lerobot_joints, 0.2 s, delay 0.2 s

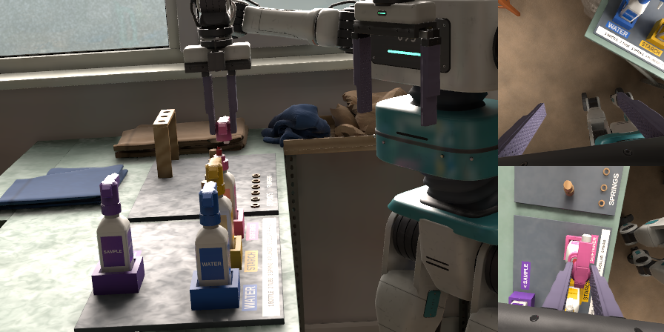R joints 101 64 -83 117 102 -102 2, 384 -282 237, 0 0 -100, -80 60 1, 30. L joints 135 46 -105 113 -55 95 -115, 361 187 333, 0 0 -100, 0 -100 0, 128. Torso joints 392. Base. Camera 1236 1092 610, -53 -80 -27, -82 57 -6
{"right_j1.pos": 100.7, "right_j2.pos": 63.8, "right_j3.pos": -83.0, "right_j4.pos": 117.2, "right_j5.pos": 102.3, "right_j6.pos": -102.5, "right_j7.pos": 1.6, "right_grip.pos": 24, "left_j1.pos": 134.8, "left_j2.pos": 45.6, "left_j3.pos": -105.2, "left_j4.pos": 112.7, "left_j5.pos": -55.1, "left_j6.pos": 94.8, "left_j7.pos": -115.5, "left_grip.pos": 100, "t1.pos": 391.5, "forward.pos": 0.0, "left.pos": 0.0, "turn_left.pos": 0.0}

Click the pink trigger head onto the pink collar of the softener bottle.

{"right_j1.pos": 97.2, "right_j2.pos": 64.4, "right_j3.pos": -84.5, "right_j4.pos": 116.5, "right_j5.pos": 98.4, "right_j6.pos": -99.4, "right_j7.pos": -0.5, "right_grip.pos": 16, "left_j1.pos": 134.8, "left_j2.pos": 45.6, "left_j3.pos": -105.2, "left_j4.pos": 112.7, "left_j5.pos": -55.1, "left_j6.pos": 94.8, "left_j7.pos": -115.5, "left_grip.pos": 100, "t1.pos": 391.5, "forward.pos": -0.1, "left.pos": 0.0, "turn_left.pos": 0.0}
